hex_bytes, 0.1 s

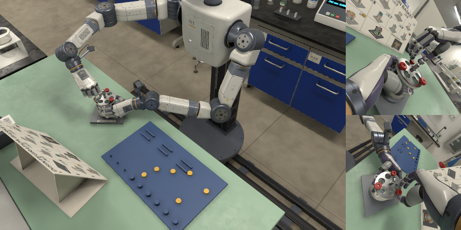R -404 867 928, 0 100 0, 68 0 -73, 27, tips 15 26 125, 24 68 126, 6 68 125, -10 40 66, -21 39 59. L -365 929 945, -80 19 56, 57 0 82, 77, tips 15 -1 125, 21 -93 125, 4 -94 126, -13 -94 122, -27 -89 109. Base. Camera 1008, -4 74 67, 100 6 0

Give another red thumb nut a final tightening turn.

800800833800800800B9280080080080080080080080080080080080080080080080080080080080080058D800800800800800800800800800800800800800800800800800800
